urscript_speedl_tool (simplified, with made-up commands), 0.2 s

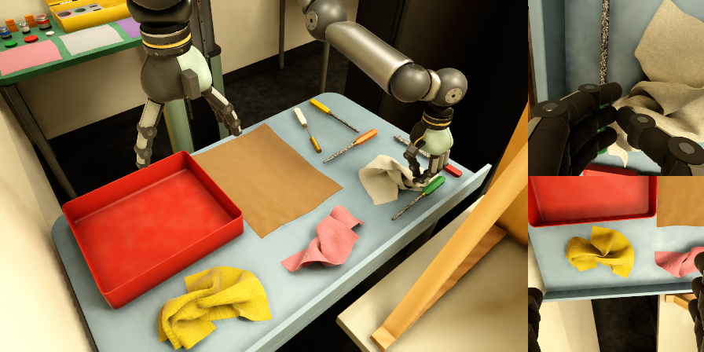R -123 351 438, 0 100 0, 80 0 60, 126, tips 0 -75 145, 23 74 147, 0 74 147, -23 74 147. L 377 635 642, 4 100 -6, -63 7 77, 0, tips 0 9 145, 23 -4 146, 0 -6 147, -23 -5 147. Base. Camera 714, -1 70 71, 100 2 0

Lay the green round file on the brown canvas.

right: speedl(in_tool([0.000, 0.000, 0.000, 0.00, 0.00, 0.00]), a=5)
right: rq_move(0)
right: set_thumb([0.000, 0.000, 0.000])
right: set_index([0.000, 0.000, 0.000])
right: set_middle([0.000, 0.000, 0.000])
right: set_ring([0.000, 0.000, 0.000])
left: speedl(in_tool([0.000, -0.003, 0.006, 0.00, 0.00, 0.00]), a=5)
left: rq_move(255)
left: set_thumb([0.000, 0.009, -0.003])
left: set_index([0.000, -0.006, 0.000])
left: set_middle([0.000, -0.008, -0.002])
left: set_ring([0.000, -0.007, 0.000])
set_base([0.000, 0.000, 0.00])
